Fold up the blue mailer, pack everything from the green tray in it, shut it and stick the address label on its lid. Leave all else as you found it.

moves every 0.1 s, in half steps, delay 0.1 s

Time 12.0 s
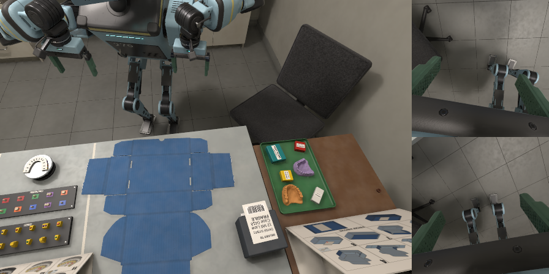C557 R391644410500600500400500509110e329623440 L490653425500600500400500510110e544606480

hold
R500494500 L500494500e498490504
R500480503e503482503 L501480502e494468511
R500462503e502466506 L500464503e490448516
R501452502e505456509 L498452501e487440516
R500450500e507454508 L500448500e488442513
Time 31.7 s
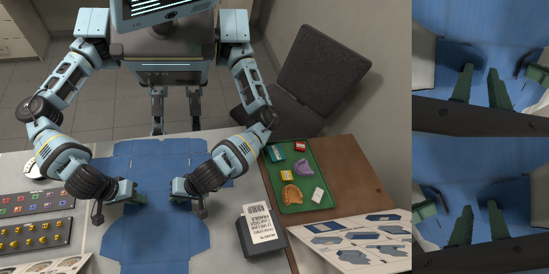C557 R454688309548588504413548493022e374645363 L481689310452587496413451493022e556656370

R461440497496500535500 L542440503503500463500e491426481
R448446500498500544511 L555444508503500458511
R431454512497500539500 L568454523503500461500
R418464531498500531522e458460518 L576464543502500469519
R409484554500500521500e428478533 L579486567503500479500
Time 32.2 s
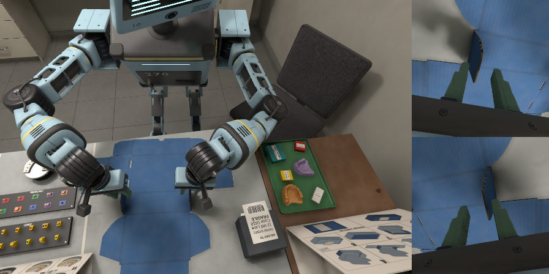C557 R439674310518598501402518491041e375631361 L495675314483598498402482492040e556641367

R410506570500500513510e413492546 L577506584502500487510
R408530568499500508500e408510553 L577528584501500492500
R408548561500500506500e415518557 L579548577502500493500
R407562554502500506500e422528559 L583564571
R413554543501500504500 L578556560500500497500
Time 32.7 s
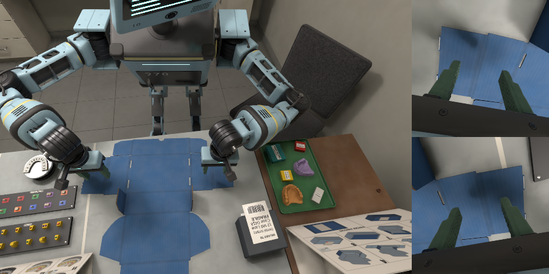C557 R415680327507600500401507492058e352630374 L516680334493600499401493492058e577644378

R445542531 L550544539503500497500
R481510509500500500505 L515510511502500499505
L500502500
hold
R503500500500500500497 L500500500500500500497
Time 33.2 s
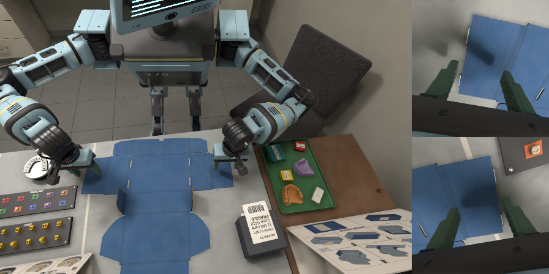C557 R405687332506600500401506492063e343634383 L525687340495600499400495492063e587647387

hold
hold
hold
R497522505 L500522500
R495540510 L500542497500502500500
R497536508501502502500 L499538498
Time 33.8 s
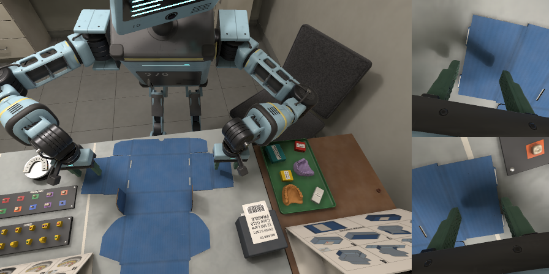C557 R405689332506600500401506492060e343634383 L525689341495600499400495492060e587648387

R501520502 L497520500
R510508502 L492508499e495498497
R514504501 L483506499501500502500e491498492
R514502501 L483506499e492502494
R510500499 L489502499e496502495
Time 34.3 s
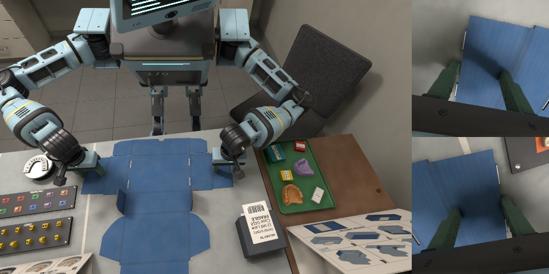C557 R406694334504600501400504493061e343636382 L524694340496600500400496492060e586650387

R510492499498498504500 L489496499499500496500
R511484501498498513500 L489488499500500487500
R514476501499500520500 L486478499501500480500
R520472501498500525500 L482472500502500475500e462464462
R525472502498498528500 L476472500502502472500e451450455
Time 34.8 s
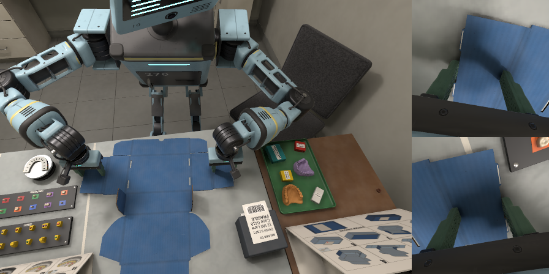C557 R406691334493600500400493493061e347634379 L523691340506600501401506492061e582648383

R530472504496498530500 L472472498502502469500e441448453
R535478504498500528500 L466474497502502469500e435450455
R535480504498500523500e557468465 L466476497500500476500e440450464
R517478501500498497500e509464498 L483476499498500504500e495450497
R500476506502498469505e454482532 L501476507499502533505e549458529
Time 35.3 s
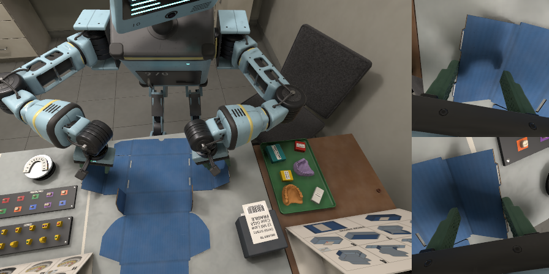C557 R411683334464593497407464494061e361627368 L518683340536593503407536492061e568633372

R507484542504500452500e425506551 L487484540496500548500e575486547
R528498579505500451506e429518553 L458500573495500549504e569510546
R540516589504500465500 L446516584497500534500e539522527
R543526584501500480500 L445526577499500520500
R542532580502500487500 L445532571500500513500
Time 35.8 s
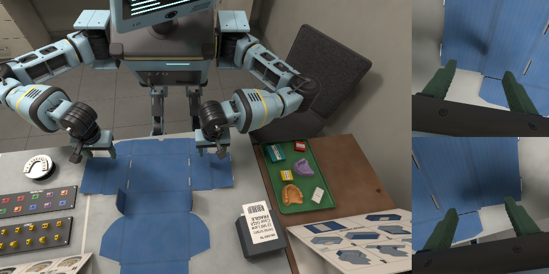C557 R416681348497600499400497492068e347627379 L511681352503600500400503492068e581631380

R539530572501500489500 L451530566502500511500
R524518546 L470518542501500507500
R509506516502500499505 L489506515500500503505
R503502500502500499500
R502500499502500499497
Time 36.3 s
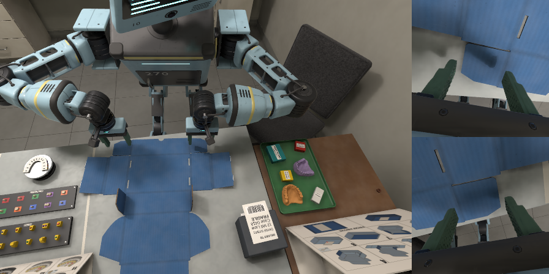C557 R424687362504600500400504492073e346631379 L501687366495600499400495492070e579636379

L500500500500500500497
hold
hold
R499524496 L500522500
R498544494 L499542498
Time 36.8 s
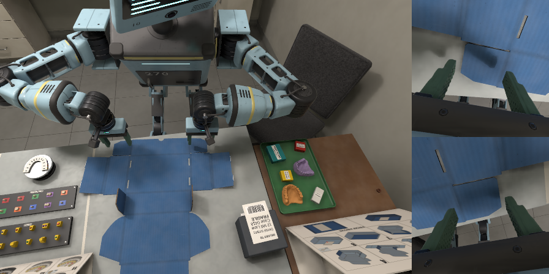C557 R424687362505600500400505492070e346631379 L501687366495600499400495492070e579636379

R500538497 L499538498
R504520499 L496520498
R510508499 L490508501
R516506500 L483508499
R517504501 L483506499
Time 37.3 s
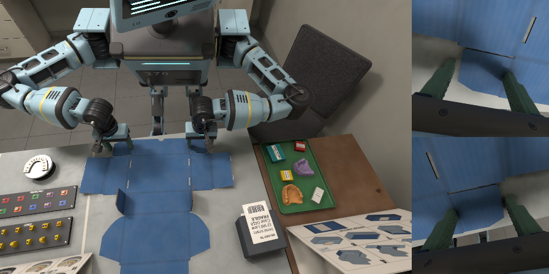C557 R425693361504600500400504492071e347634378 L500693365496600499400496492070e578639379

R514500501500500497500 L492504499501500502500
R511494501500500503500 L493498498500500494500e484488487
R511488501499500511500e527482477 L493490498501500486500
R514480501497500518500e542472466 L489482499500502479500
R517474501498500523500 L484476500502502477500
